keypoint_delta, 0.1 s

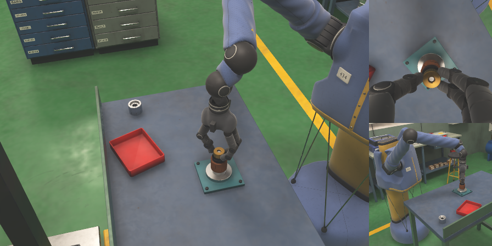R 70 906 897, 1 100 1, 88 0 -47, 26, tips 0 -25 176, 15 24 178, -15 24 177. Base. Camera 1886, -3 66 75, 100 5 0

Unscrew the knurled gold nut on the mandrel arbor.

R499499498510501480491501520t500530486i500477491m500478492
